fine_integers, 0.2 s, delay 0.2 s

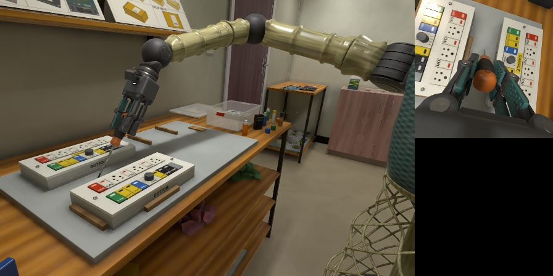R 886 -309 924, 42 36 -83, 65 -76 0, 29. Base. Camera 841 389 1138, -26 -91 -34, -97 25 5
88605,-30875,92374,-26567,-9819,-8008,2928,0,0,0

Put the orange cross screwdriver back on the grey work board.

86397,-32710,89018,-28168,-10415,-4338,2664,0,1,1
